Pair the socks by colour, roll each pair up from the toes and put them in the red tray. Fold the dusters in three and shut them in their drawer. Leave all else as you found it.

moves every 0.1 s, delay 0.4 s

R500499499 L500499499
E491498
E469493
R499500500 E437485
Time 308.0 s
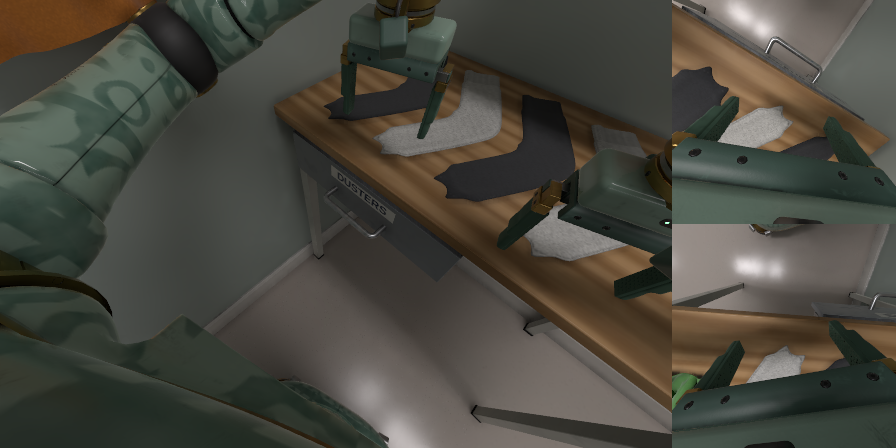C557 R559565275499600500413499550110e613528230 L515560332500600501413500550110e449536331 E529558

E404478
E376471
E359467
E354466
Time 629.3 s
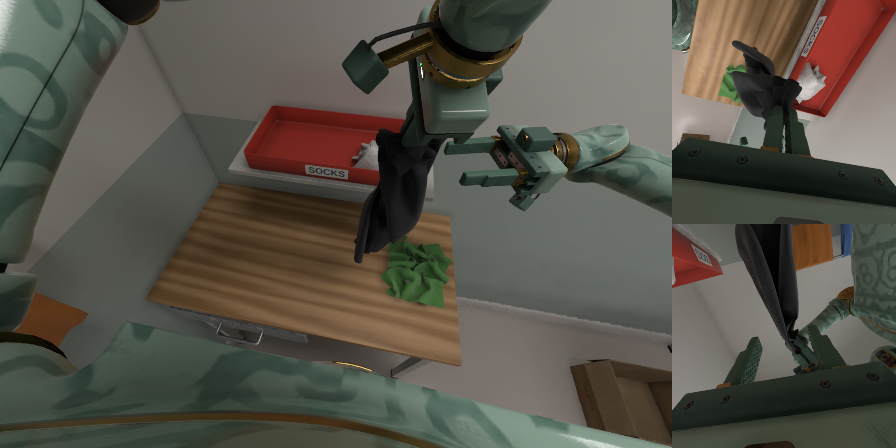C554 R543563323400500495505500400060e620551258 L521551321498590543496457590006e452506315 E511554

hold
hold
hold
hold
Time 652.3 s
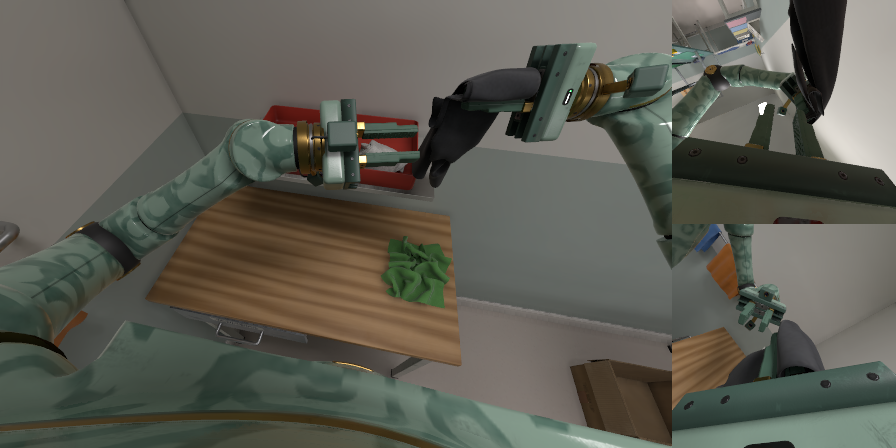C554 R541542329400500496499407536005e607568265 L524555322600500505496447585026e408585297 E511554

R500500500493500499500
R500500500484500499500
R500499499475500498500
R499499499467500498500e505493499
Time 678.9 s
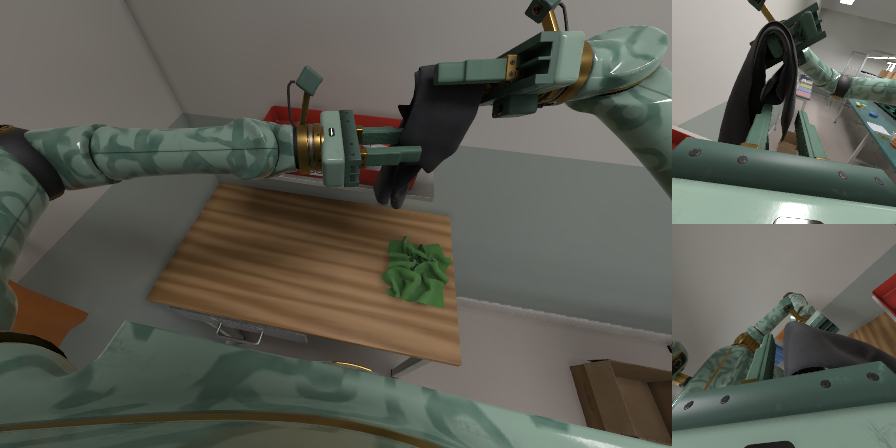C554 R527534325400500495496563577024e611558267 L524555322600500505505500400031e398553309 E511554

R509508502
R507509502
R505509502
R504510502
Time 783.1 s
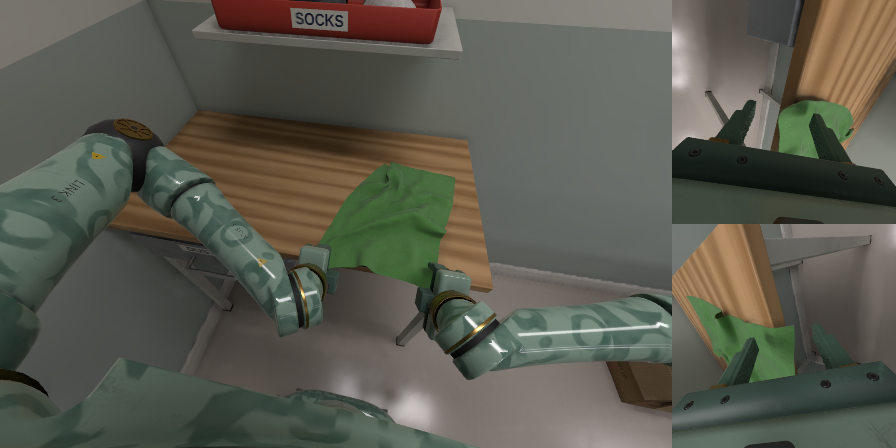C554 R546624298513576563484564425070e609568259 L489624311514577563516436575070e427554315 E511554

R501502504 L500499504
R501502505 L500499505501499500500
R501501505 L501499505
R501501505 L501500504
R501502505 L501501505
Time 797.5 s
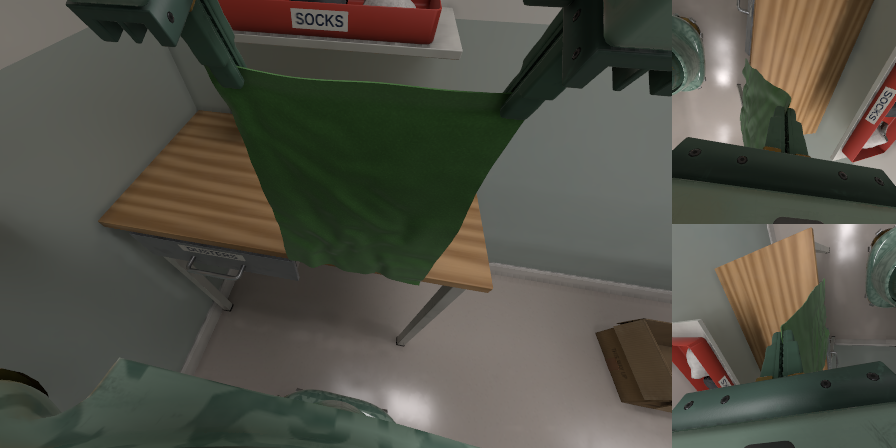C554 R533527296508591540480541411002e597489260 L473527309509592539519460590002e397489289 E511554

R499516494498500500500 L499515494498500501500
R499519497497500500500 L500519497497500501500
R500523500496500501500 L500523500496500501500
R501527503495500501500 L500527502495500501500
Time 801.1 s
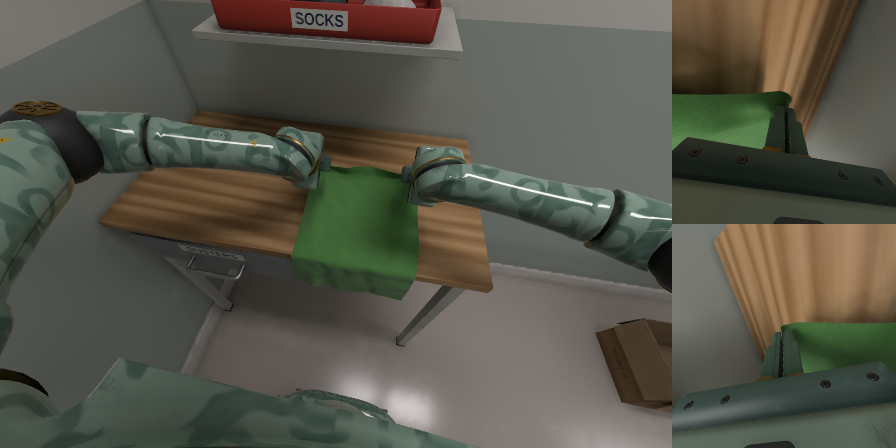C554 R547606361516569571486573433002e593558277 L487606374515568572515427567002e413548313 E511554

R502498513 L502499513
R502498509502500500500 L502498509
R501498505 L501498505501500500500
hold
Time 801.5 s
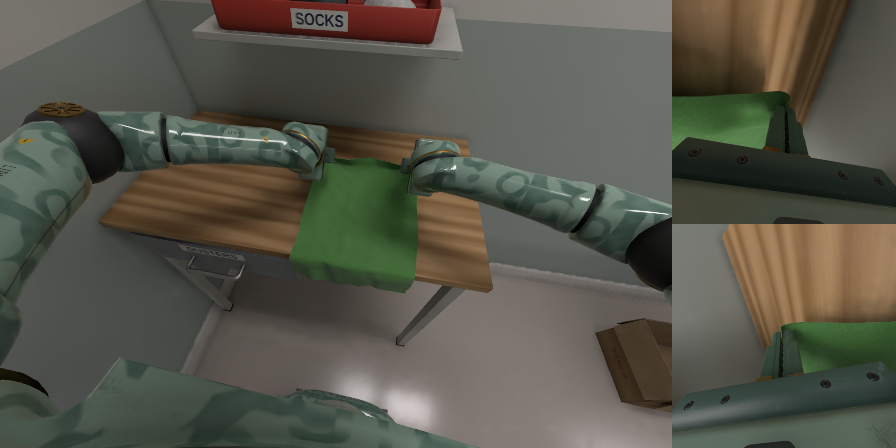C554 R549607369517566574486576436002e590559279 L489607382516565574514424564002e417549314 E511554

hold
L500499499
hold
hold
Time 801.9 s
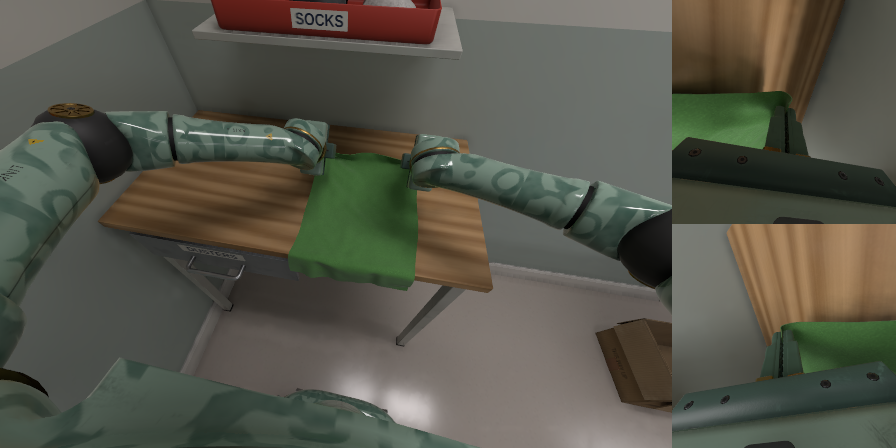C554 R550607372517564575486577437002e589559280 L489607385516564575514423563002e418549314 E511554

hold
hold
hold
hold
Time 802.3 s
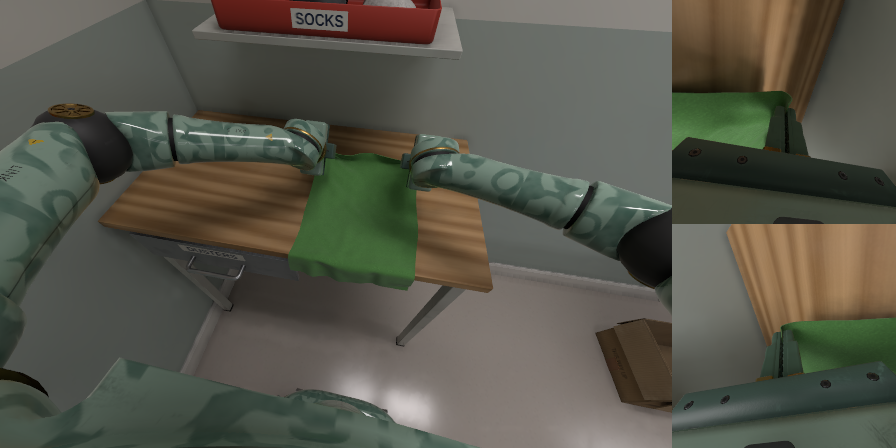C554 R550607372517564575486577437002e589559280 L489607385516564575514423563002e418549314 E511554

hold
hold
hold
R500499502 L501499502
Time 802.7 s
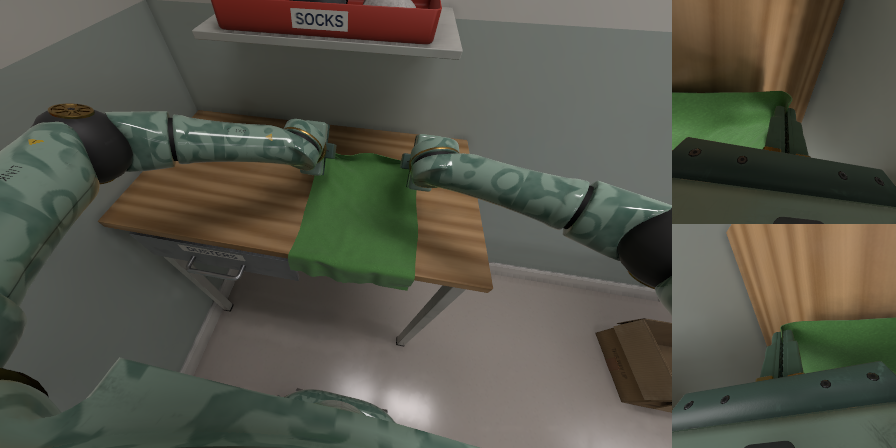C554 R550607372517564575486577437002e589559280 L489607385516564575514423563002e418549314 E511554

R501499504 L501500504
R501499506 L501500506
R501499507 L501500507
R501499508 L502499508
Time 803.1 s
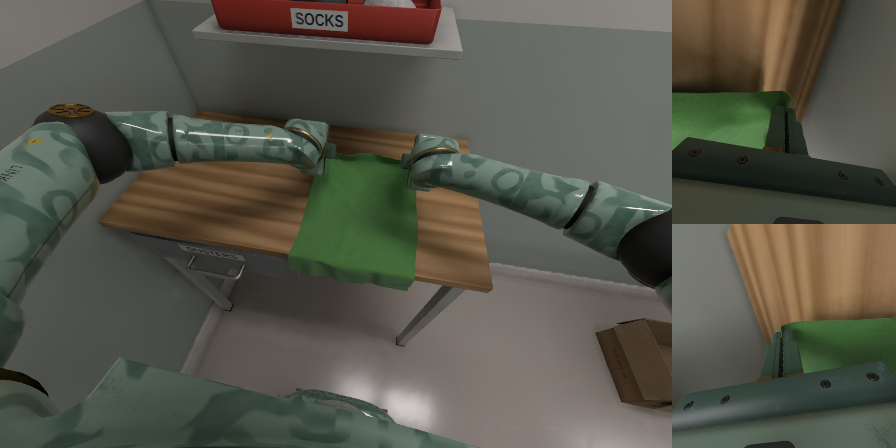C554 R550607372517564575486577437002e589559280 L489607385516564575514423563002e418549315 E511554

R501499509 L502499508
R501499509 L502499508
R501499508 L502499508
R501500506501499500500 L502499507
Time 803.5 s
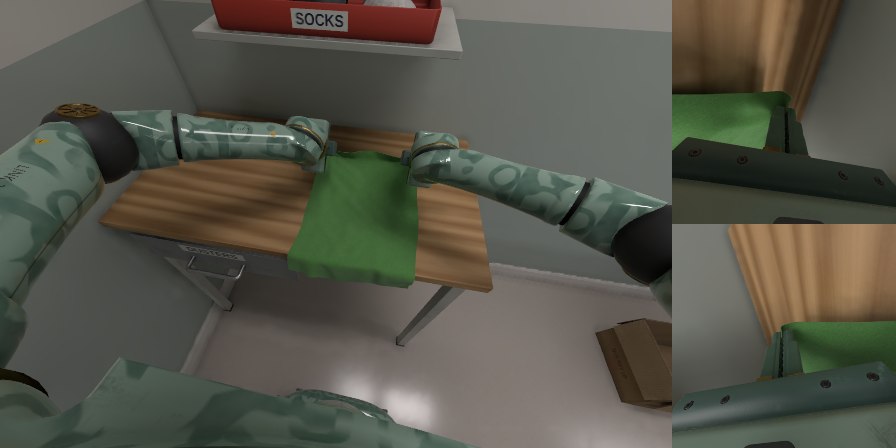C554 R550607375517564575486576437002e587558281 L490607388516564575514424563002e421550315 E511554

R501500505 L501499505
hold
hold
hold
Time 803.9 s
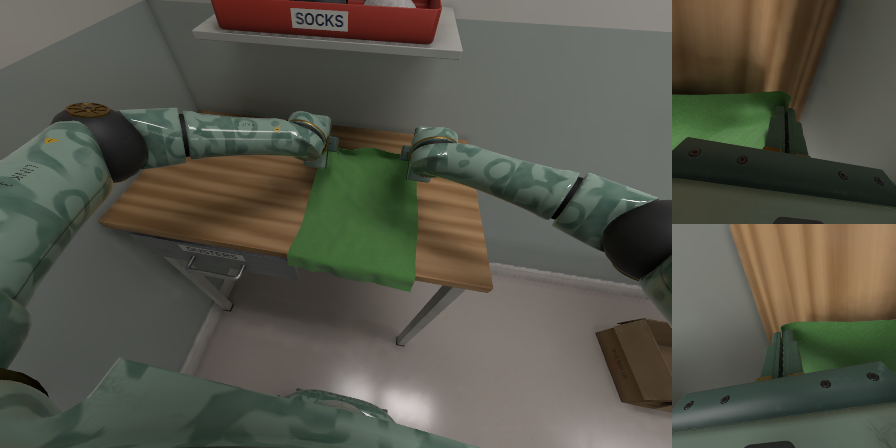C554 R551607379516564575486577437002e585558282 L491607392516564575514424563002e423550315 E511554

hold
hold
hold
hold
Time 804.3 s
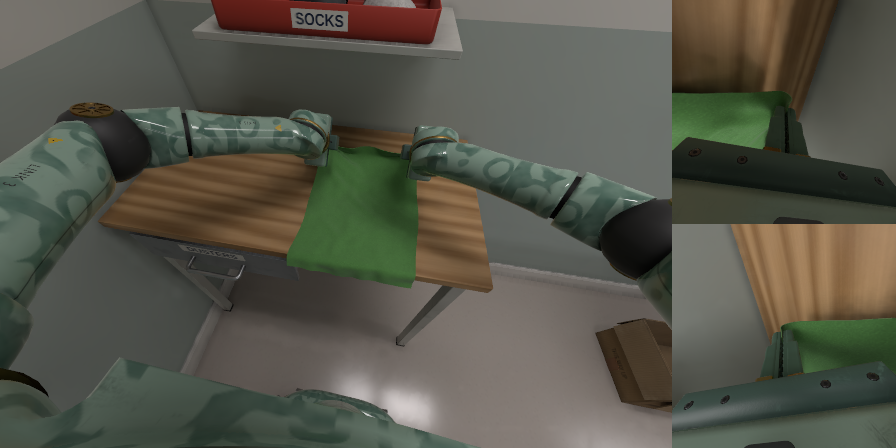C554 R551607380516564575487577437002e584558282 L491607392516564575514423563002e423550315 E511554

hold
hold
hold
R500499501 L501499501
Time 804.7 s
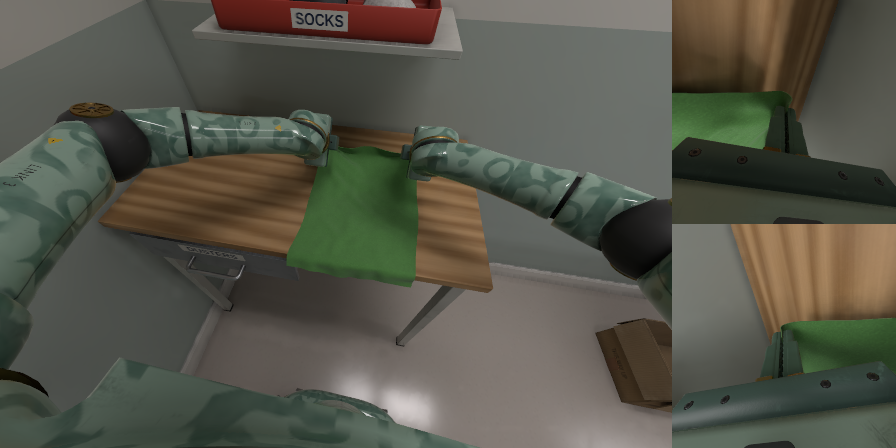C554 R551607380516564575487577437002e584558282 L491607392516564575514423563002e423550315 E511554

R501499503 L501500502
R501500504499500500500 L501500503
R501500504 L501500503
R500499504 L501499503501500499500
R500499503 L501499502
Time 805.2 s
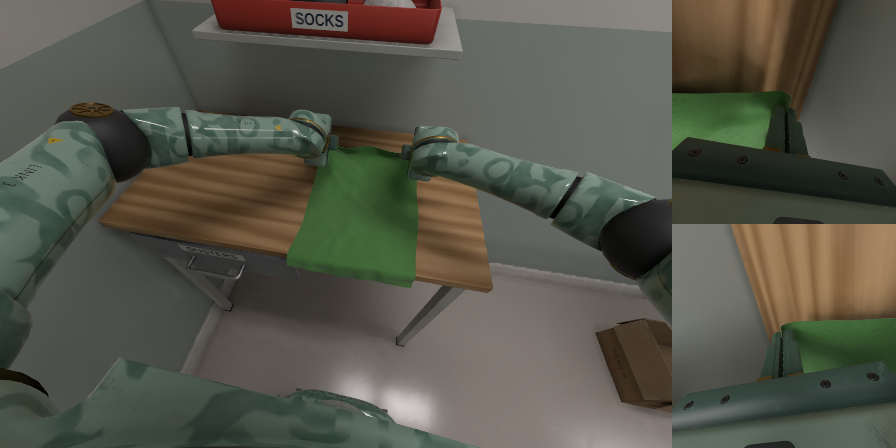C554 R551607380516564575487577437002e584558282 L491607393516564575514423563002e424550316 E511554

R500499502 L500500501
hold
hold
hold
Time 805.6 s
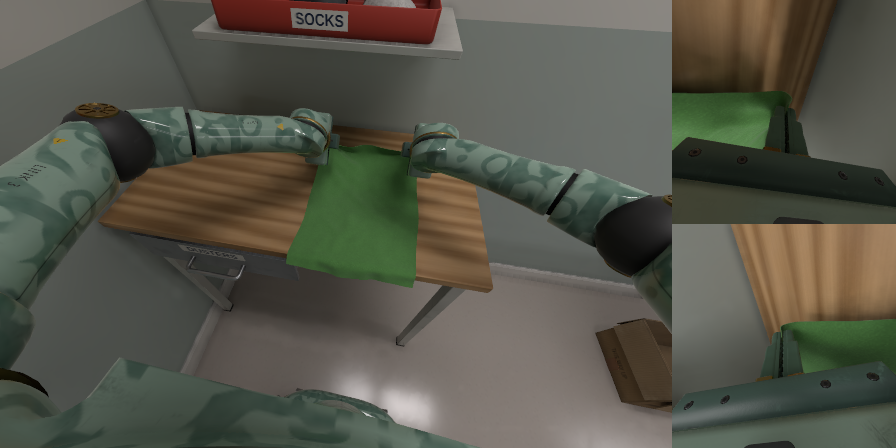C554 R551607382516565575487576437002e582557283 L492607394516564575513423563002e425550316 E511554

hold
R500498496500501500500 L499497497
R499496493e505495500 L499494494499500500500
R499493490e508494499 L498492490
R498491487499500500500 L498491487499500501500
R497490484 L496490484498500501500
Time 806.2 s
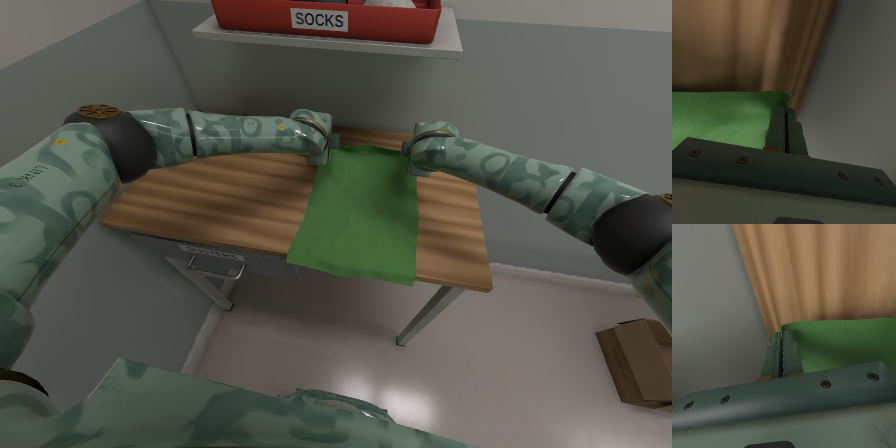C554 R552607382516565575487576437002e582557283 L492608394517564575513423562002e424550315 E511554

R496490481499500501500 L496489481e488490499
R495491478498500501500 L495490479498500501500e488490499
R496492477 L496491478498500501500e488492498
R496493477498501500500 L495493477e487494497
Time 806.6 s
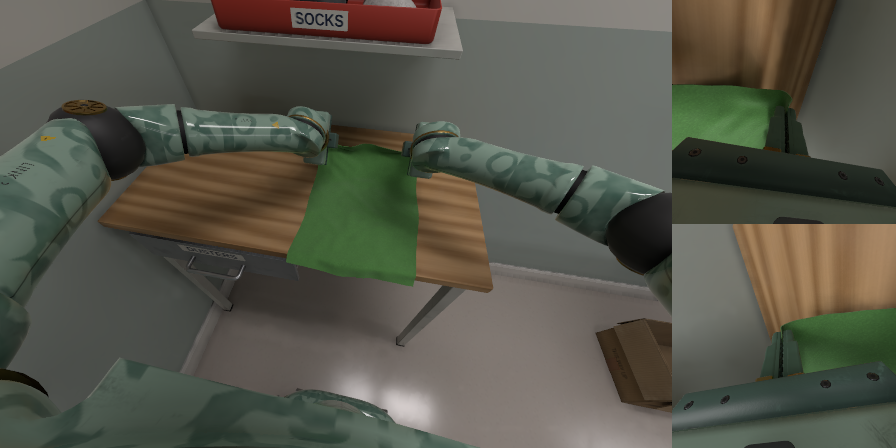C554 R551604378516565574486576436002e586555282 L491604390516565574514424564002e421548315 E511554

R495494476 L495494476498500500500
R495496475498500500500 L495496475
R495497475498500500500 L495497475498499501500
R496499476498500500500 L495499476498499501500
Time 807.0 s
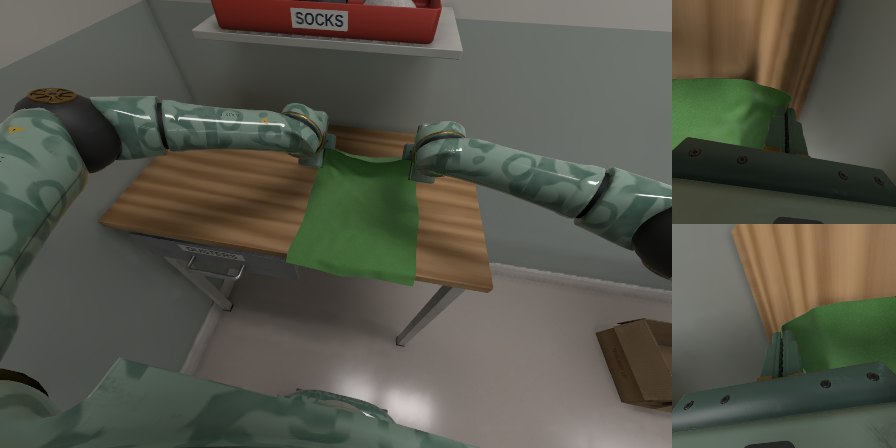C554 R549601369516567573486574435002e592554279 L489600381516567573515426565002e415544314 E511554

R495501476498500501500 L495500477
R495505476 L496505476498500500500
R495509476 L496509477
R495512477499500500500 L496513478
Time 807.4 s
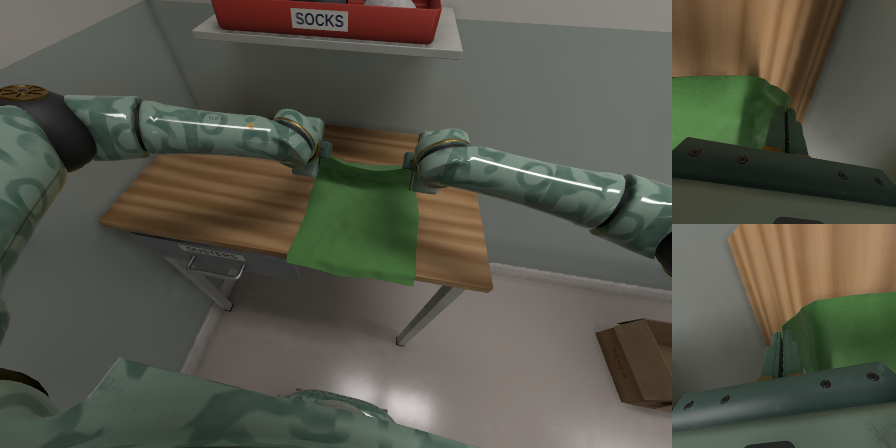C554 R546599359516569571485573433002e595555277 L487599371515569571515427567002e410543313 E511554

R496515479e502506497 L496515479499500500500
R496516482 L496516481
R496516483 L496516483
R497517484499500500500 L497516485e499507498
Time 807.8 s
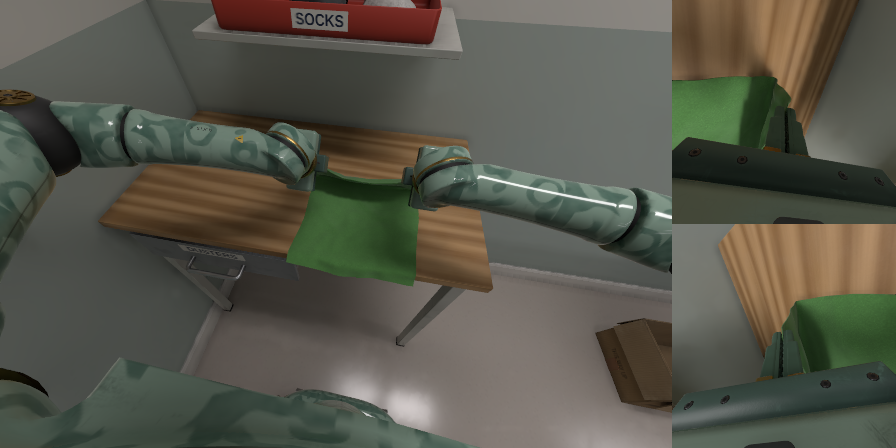C554 R544602349515570570485572432002e598558275 L485602361515570570515429569002e407546312 E511554

R497517486 L497517487
R498517489 L498517489
R498515492 L498515492
R499511494 L499511494
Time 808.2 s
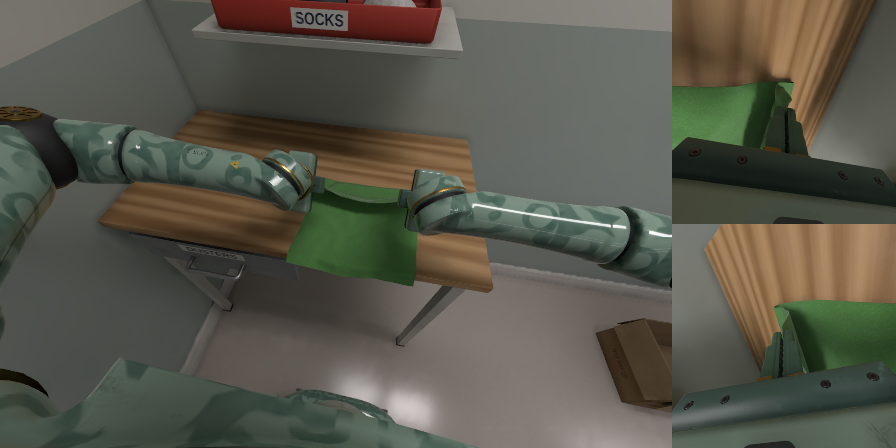C554 R542609341515570569485571431002e598561273 L483608354515571569515429569002e406549310 E511554

R499508496 L499508495
L500504498
R500501499
hold
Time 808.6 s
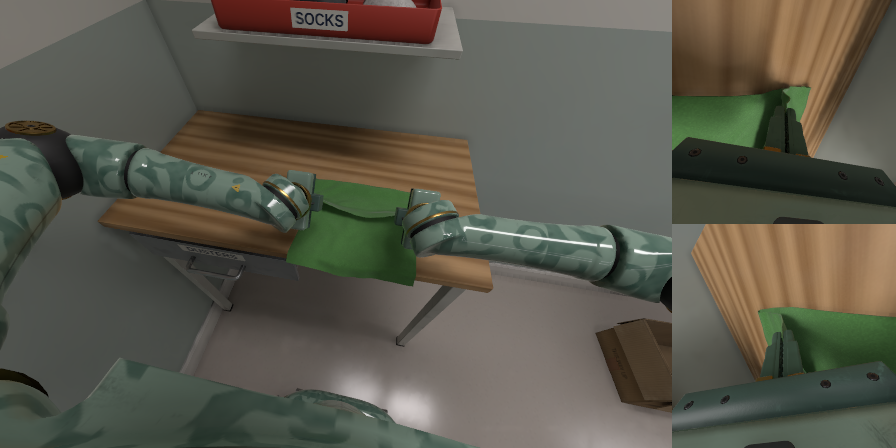C554 R542616337515571569485571431002e598565271 L482615350515571569515429569002e406553310 E511554

hold
hold
R500501498 L500501498
R501502496 L501502496
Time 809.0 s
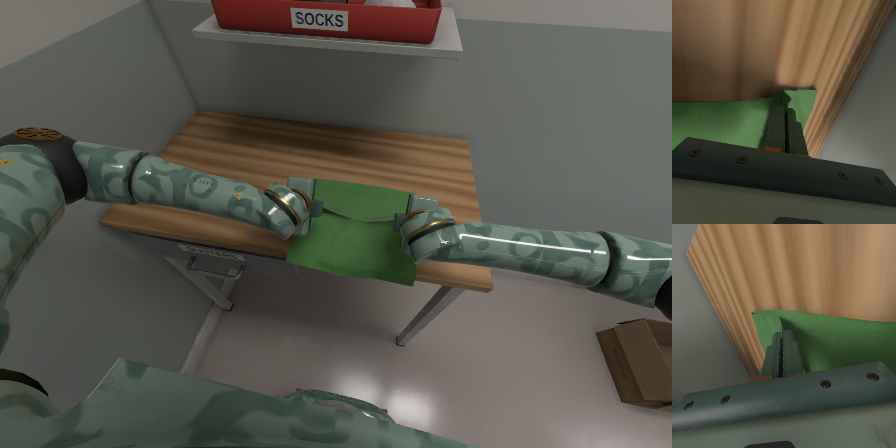C554 R541617336515571569485571431002e598565271 L482617349515571569515429569002e406554309 E511554

R502503495 L502503494
R502503495 L502504494
R502503495 L502504495
R502503496500500500512 L502503496500500500512
R502501498 L501500498
R501498500501500500514 L500498500500500501514
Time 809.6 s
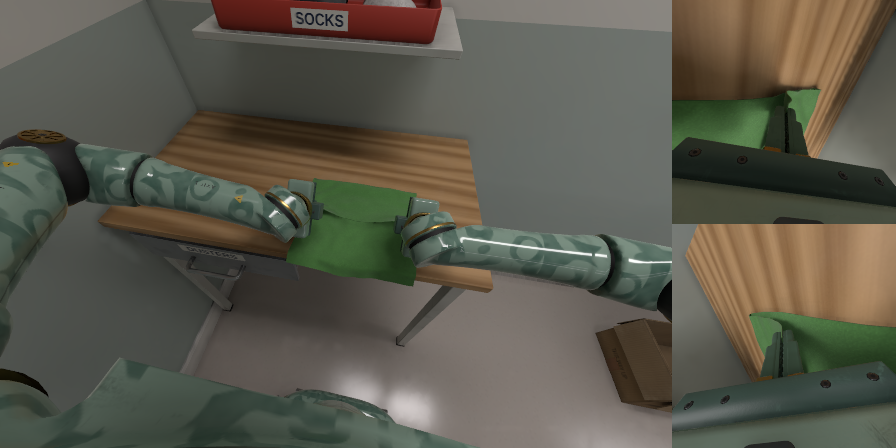C554 R542618335515571569485571431002e598566270 L482618348515571569515429569002e406555309 E511554

L500497501
R500497500 L500497500
R500497498 L500497498
R499496496500500500503 L499497496500500499504
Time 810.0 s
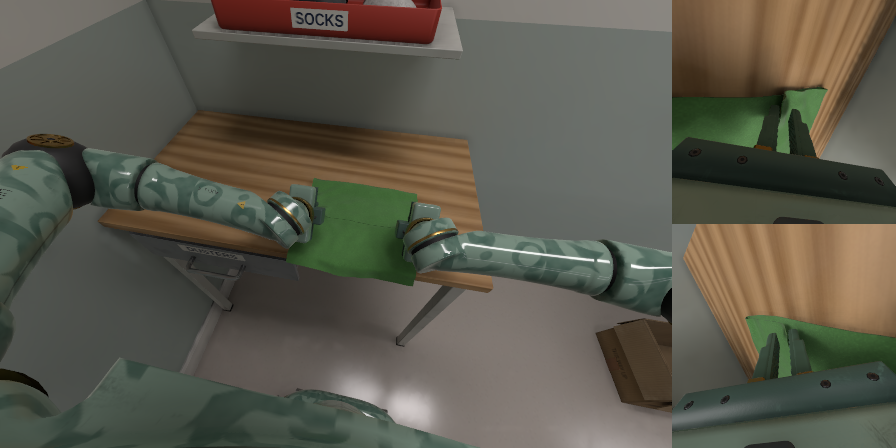C554 R543619334515571569485571431018e599567269 L483619347515571569515430569019e407556309 E511554

R498496493 L499496493
R498495491500500501507 L498494491500500500506
R498491488499500501500 L497491488
R498488486498500500500 L497488486499500501500
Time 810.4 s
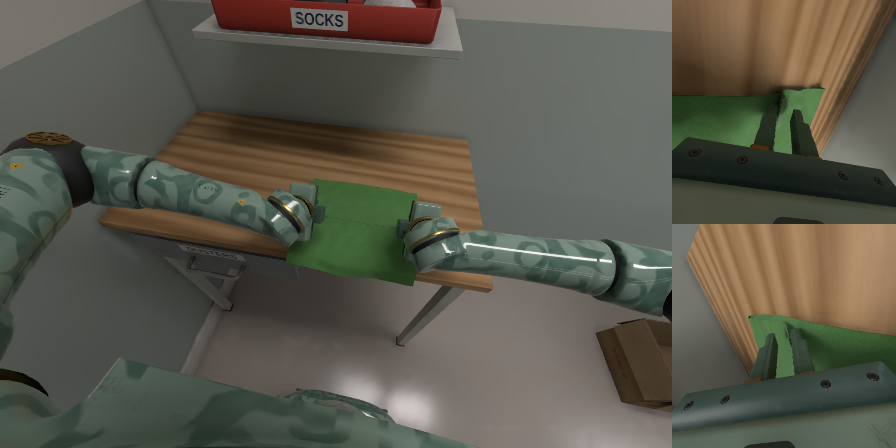C554 R543618333515570569485571431021e599566269 L483618346514571569515430569023e407555309 E511554

R498491490 L498491490
L500496496499500500500
R500499500
hold
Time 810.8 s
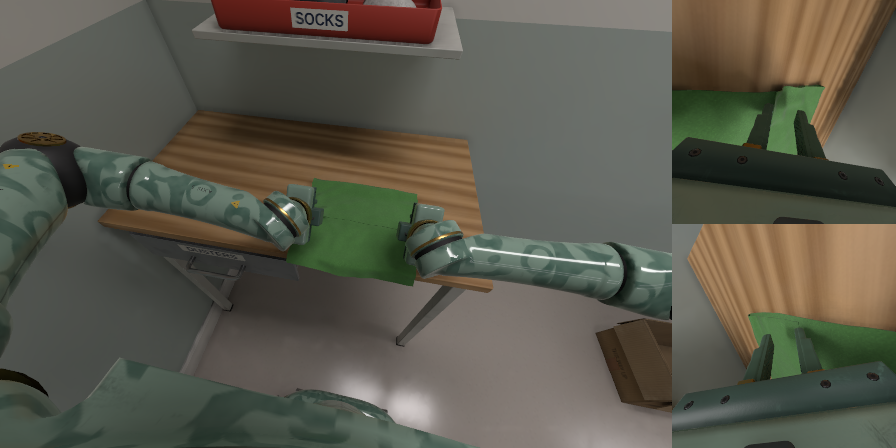C554 R542615329514571569484570431028e601566268 L482615342515571569515430570029e405555309 E511554

hold
hold
R499498496499500500503 L499498496500500500503
R498495491499500500508e501497501 L497495492500500500508e498495500
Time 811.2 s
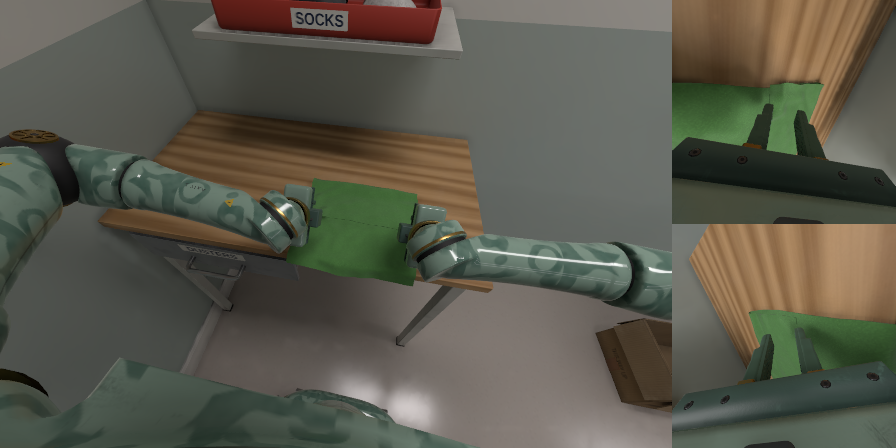C554 R541614328515572568485570430028e601566268 L482614340514572568515431570029e405554309 E511554

R497493486e501497500 L496493486499500500500
R496492482499500500506e501499499 L495493482499500500506
R495494478e500502499 L494494479499500500500
R494495477498500501507 L493495477499500501507
